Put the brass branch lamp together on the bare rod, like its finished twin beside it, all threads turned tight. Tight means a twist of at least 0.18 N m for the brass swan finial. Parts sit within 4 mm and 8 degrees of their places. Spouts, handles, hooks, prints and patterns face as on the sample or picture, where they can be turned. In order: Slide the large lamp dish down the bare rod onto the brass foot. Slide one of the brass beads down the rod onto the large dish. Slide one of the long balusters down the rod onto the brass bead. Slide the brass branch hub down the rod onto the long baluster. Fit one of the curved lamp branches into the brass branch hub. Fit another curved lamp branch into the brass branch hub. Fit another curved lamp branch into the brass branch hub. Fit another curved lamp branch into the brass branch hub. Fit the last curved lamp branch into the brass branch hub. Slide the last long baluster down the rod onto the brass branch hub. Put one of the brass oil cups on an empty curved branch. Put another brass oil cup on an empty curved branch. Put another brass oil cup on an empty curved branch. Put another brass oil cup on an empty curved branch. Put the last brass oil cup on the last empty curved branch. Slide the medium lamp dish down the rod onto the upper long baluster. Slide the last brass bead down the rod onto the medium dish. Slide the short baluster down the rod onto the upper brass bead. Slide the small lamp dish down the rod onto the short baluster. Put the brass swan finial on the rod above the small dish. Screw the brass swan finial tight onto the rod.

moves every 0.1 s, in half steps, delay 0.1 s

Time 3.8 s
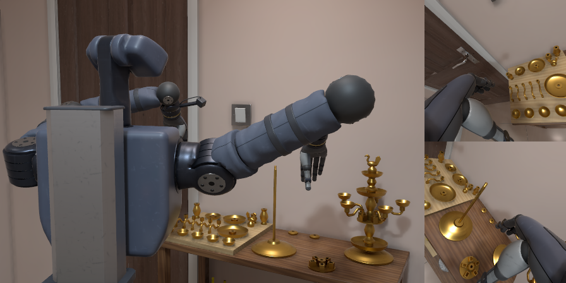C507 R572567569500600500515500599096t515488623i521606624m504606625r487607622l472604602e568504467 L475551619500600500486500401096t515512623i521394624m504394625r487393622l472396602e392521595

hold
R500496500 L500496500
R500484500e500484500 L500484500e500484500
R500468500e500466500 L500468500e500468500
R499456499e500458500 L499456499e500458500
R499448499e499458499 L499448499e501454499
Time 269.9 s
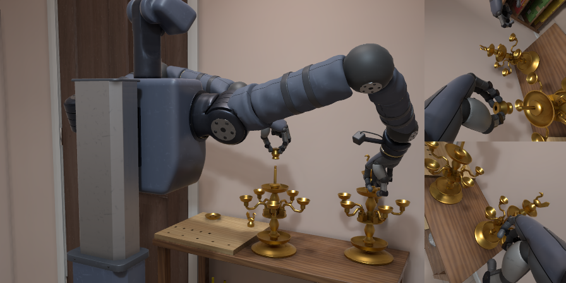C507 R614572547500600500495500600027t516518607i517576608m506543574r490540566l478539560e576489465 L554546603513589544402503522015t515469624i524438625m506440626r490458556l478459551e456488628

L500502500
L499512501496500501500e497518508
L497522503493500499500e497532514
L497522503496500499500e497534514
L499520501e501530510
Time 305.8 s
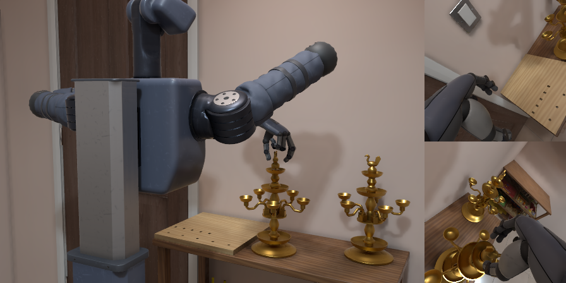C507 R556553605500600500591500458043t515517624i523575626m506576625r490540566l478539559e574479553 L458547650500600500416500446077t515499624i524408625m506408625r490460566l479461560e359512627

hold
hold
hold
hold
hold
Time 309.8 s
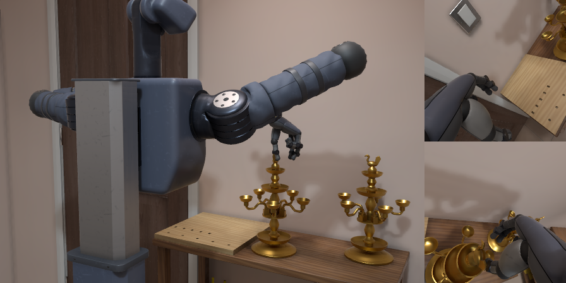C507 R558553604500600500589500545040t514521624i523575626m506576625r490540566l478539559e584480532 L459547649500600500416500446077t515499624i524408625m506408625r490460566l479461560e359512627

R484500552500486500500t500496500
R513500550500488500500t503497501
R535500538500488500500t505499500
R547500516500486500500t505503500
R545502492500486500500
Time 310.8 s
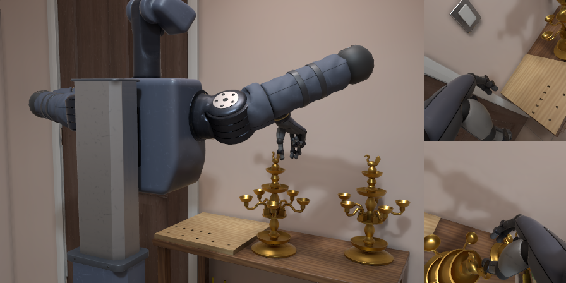C507 R564553606500600500575500566040t517521624i523575626m506576625r490540566l478539559e588484524 L459547650500600500416500446077t515499624i524408625m506408625r490460566l479461560e359512626

R449502511500486500500t497498500
R460502534500486500500t500497500
R477500545500486500500t501496500
R490500533t504498500
Rt505501501
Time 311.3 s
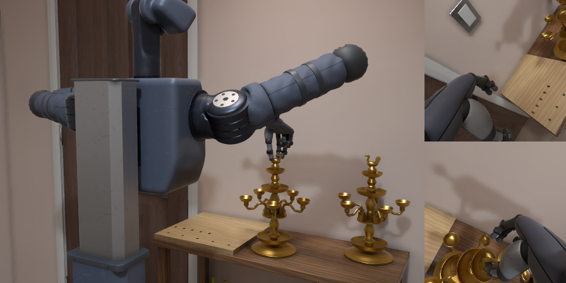C507 R554553611500600500566500575046t511515624i523575626m506576625r490540566l478539559e586483530 L459547650500600500416500446077t515499624i524408625m506408625r490460566l479461560e359512627

Rt505502500
Rt504504500
R500500497
R494502483t503505500e500496489
R492506469e503496480
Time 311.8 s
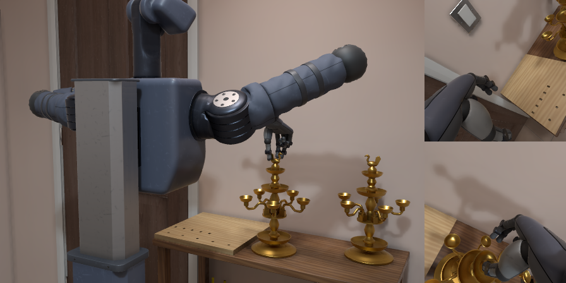C507 R554553611500600500566500575045t516516624i523575626m506576625r490540566l478539559e586483531 L459547650500600500416500446077t515499624i524408625m506408625r490460566l479461560e359512627

R497510466t500501500
R506512472t498504500i500494500m500496500
R506510483t498504500m500495500
Rt499504500i500493499m500495500
Rt499504500i500493500m500495500
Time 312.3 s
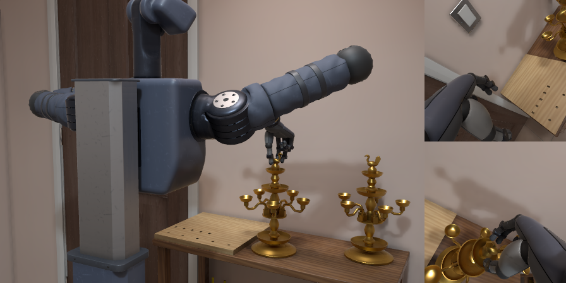C507 R554556604500600500566500575034t516522624i523570626m506572625r490540566l478539559e588484526 L459546649500600500416500446077t515499624i524408625m506408625r490460566l479461560e359512627

Rt500504500i500494500m500495500
Rt500504500i500495500m500495500
Rt500505500i500494500m500495500
Rt500505500i500494500m500495500
Rt500505500i500494500m500495500
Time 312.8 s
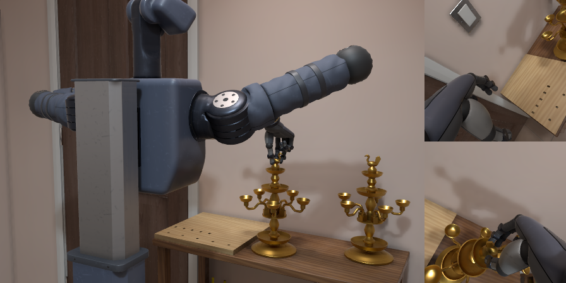C507 R554556604500600500566500575019t515528625i524561626m506564625r490540566l478539559e588484526 L459547650500600500416500446077t515499624i524408625m506408625r490460566l479461560e359512627

Rt500505500i500499499m500495500
Rt499500500m500495500
Rt500507498i499494498m500497498
Rt502519493i498487496m499492495r500500497l501501498
Rt503524491i498485495m499490494
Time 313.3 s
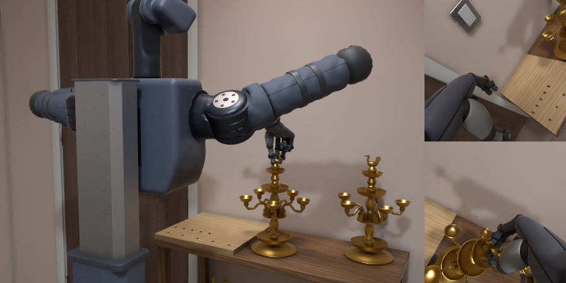C507 R554556604500600500566500575013t515531625i524559625m506560625r490540566l478539559e588484526 L459547650500600500416500446077t515499624i524408625m506408625r490460566l479461560e359512627

Rr500500497l501501497
Rr500500497
Rt502523491m500490495l500500498
Rt502524491i496486495m500489495r500500497l500500498
Rl500500498
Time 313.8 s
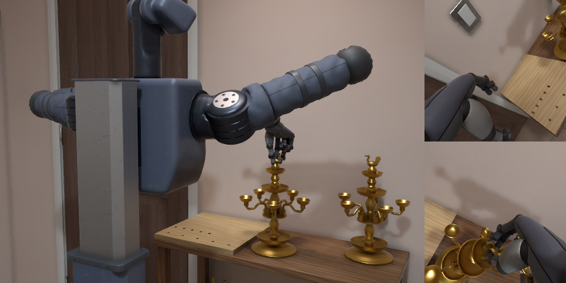C507 R554556604500600500566500575011t515532624i525557625m506560625r490540561l479540555e588484526 L459547650500600500416500446077t515499624i524408625m506408625r490460566l479461560e359512627

Rt503525490r500501497l500501498
Rt503526490i497485494m499488495l500501498
Rt503526489r500501498l500501498
R500498500500504500500t503527489i496485494m499488494r500501498l500501498
R500500500500528500500m499487494
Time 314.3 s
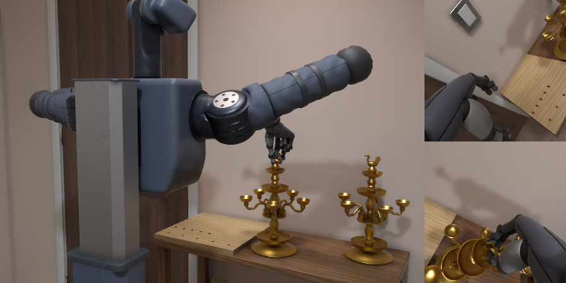C507 R554556604500600500566500575011t515532624i525557626m507560625r490541558l478541552e588484526 L459547650500600500416500446077t515499624i524408625m506408625r490460566l479461560e359512627

R500500500500556500500t504528488i496484493r500501499
R500500500500568500500m499487493r500501499e469474568
R500500500500570500500t505529487m499486493
R500498500500570500500t506531486i496484493
R500498500499570501500
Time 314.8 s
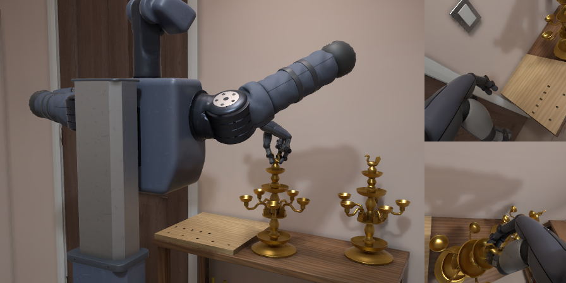C507 R554556604500600500597500523011t514532624i525556625m508560625r490543556l478542551e580480542 L459547650500600500416500446077t515499624i524408625m506408625r490460566l479461560e359512627

R500500500499570501500m498485492e470494552
R500500500500570500500
R500498500500570500500
R500498500500566500500t506524491i496489496m498488495
R500500500500540500500t502508498i498496499m499495499
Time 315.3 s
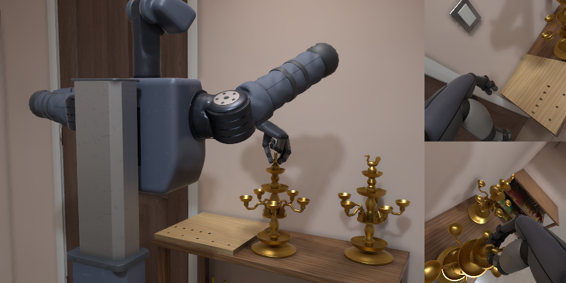C507 R554556604500600500593500464011t513532624i526555625m508561625r490543556l478542551e575480553 L459547650500600500416500446077t515499624i524408625m506408625r490460566l479461560e359512627

R500498500500514500500t500499500i500501500m500501500
R500500500t501498500i501502500m500502500
Rt501497499i501503499m500503499
Rt501496500i500504500m500503500
Rt501490500i500514500m500511500r500500503l501498502
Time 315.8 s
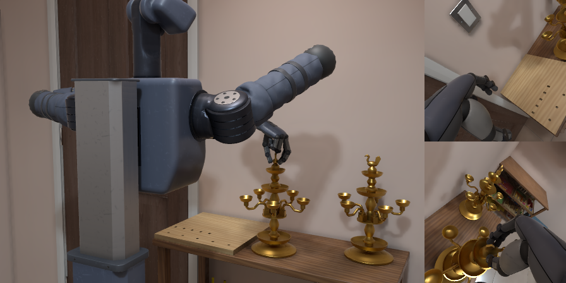C507 R554556604500600500588500453017t513529624i526559625m508564625r490543556l478542551e574481555 L459547650500600500416500446077t515499624i524408625m506408625r490460566l479461560e359512627

Rt501489500i500516500m499512500r500499504l500499502
Rt501492500i498512500r500498507l501498506
Ri498506500r500499504l500499504
Rm499501500r500500503
Rr500500502l500500502
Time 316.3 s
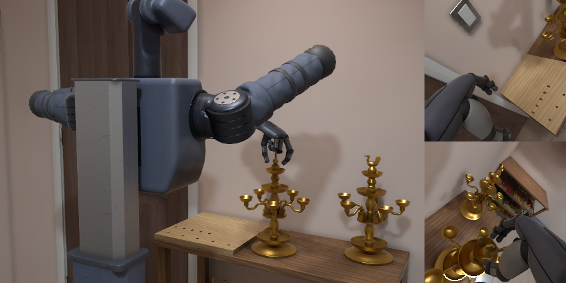C507 R554556604500600500588500453044t514517624i524576625m507576625r490541563l478539556e574481555 L459547650500600500416500446077t515499624i524408625m506408625r490460566l479461560e359512627

Rr500499503
Rr500500502
Rr500500502l501500502
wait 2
R500500500500458500500e507490479
R500500500500414500500
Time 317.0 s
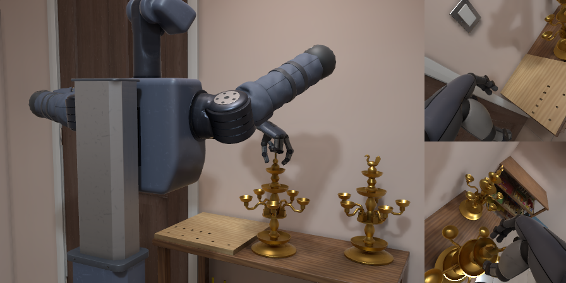C507 R554556604500600500590500457044t514517624i524576625m506576625r490541566l479539560e574481555 L459547650500600500416500446077t515499624i524408625m506408625r490460566l479461560e359512627

R500498497500400500500
R500498497500400500500e538498428
R501498499500400500500
R500500500500400500500
R500500500500400500500e544532400
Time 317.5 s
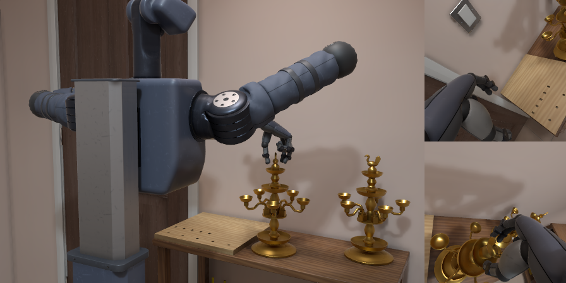C507 R554556604500600499588500548044t514517624i524576625m506576625r490541566l479539560e582480538 L459547650500600500416500446077t515499624i524408625m506408625r490460566l479461560e359512627

R500500500500400500500
R500500497501404501500
R501500499501410501500e519540422
R501500501501418501500
R501498501500424500500
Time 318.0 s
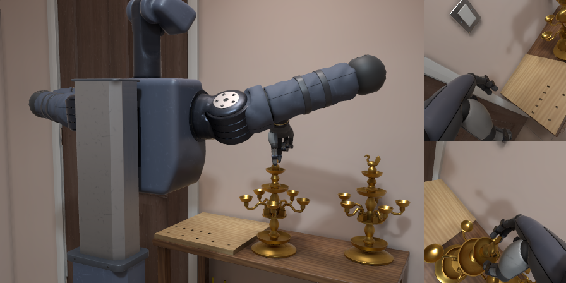C507 R554556604500600500516500599044t514517624i524576625m506576625r490541566l479539560e591491514 L459547649500600500416500446077t515499624i524408625m506408625r490460566l479461560e359512627

R501500501500428500500
R501500501501428501500e508538494
R503500500500426500500e513554504
R501500499500422500500e511558520
R500502500500414500500e508554537
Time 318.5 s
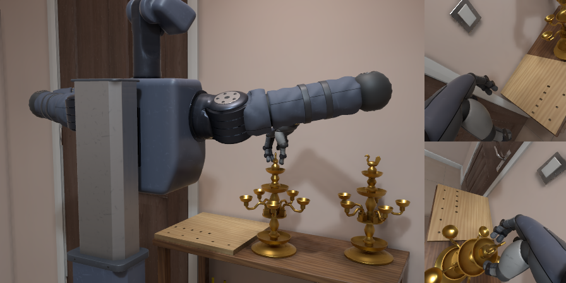C507 R554556604500600499449501586044t514517624i524576625m506576625r490541566l479539560e594500509 L459547650500600500416500446077t515499624i524408625m506408625r490460566l479461560e359512627

R500502500500406500500
R499500501500400500500
R499502501501408499500t501503500i500497500m500497500
R499518501500444500500t501508499i499496499m500496499r500500499l500500499
R500530500500482500500t500503500i500497500m500497500l500499500
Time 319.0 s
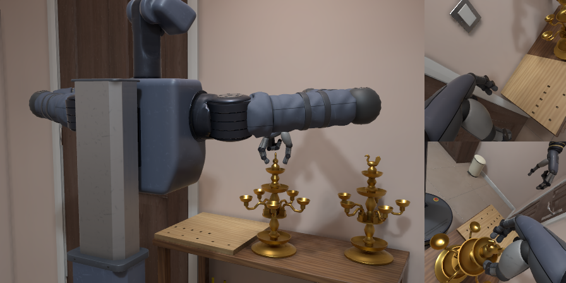C507 R554557604500600500402500520041t515519624i524575625m506575625r490541566l479539560e594509525 L459547650500600500416500446077t515499624i524408625m506408625r490460566l479461560e359512627

R500522497t500503500i500496500m500496500
Rt500502501m500496501
Ri500496500m500496500
Rt500503500i500496500m500495500l500501500
Rt500504500i500496500m500495500r500500501
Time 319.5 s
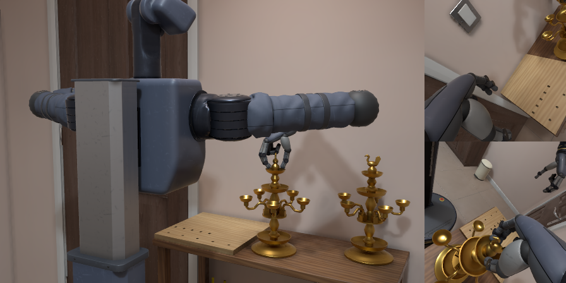C507 R554560604500600500401500517030t515524624i524569625m506569625r490541565l479538560e594511527 L459547650500600500416500446077t515499624i524408625m506408625r490460566l479461560e359512627

Rt500504500i500496500m500495500
Rt500504500i500496500m500495500
Rt500499500i500496500m500495500
Rt500503499i500499500m500499499
Rt501516496i499494498m500494497r500500499l500500498
Rt503527490i498489496m499488494r500500497
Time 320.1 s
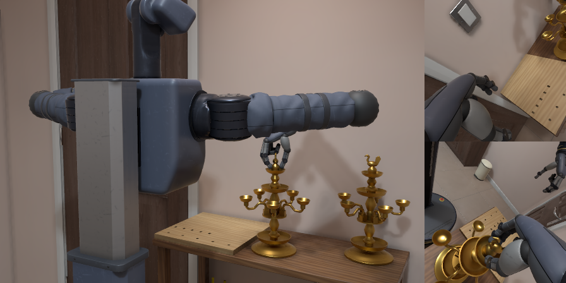C507 R554560604500600500401500517021t515527624i524564625m506563625r490541565l479539560e594511527 L459547650500600500416500446077t515499624i524408625m506408625r490460566l479461560e359512627

Rt503532487i498486495m499485493l501500497
Rt504530488r500500497
Ri498485495m500485493r500500497l501501498
Rt505530488l500500498
R500502497500506500500r500500497l500500498
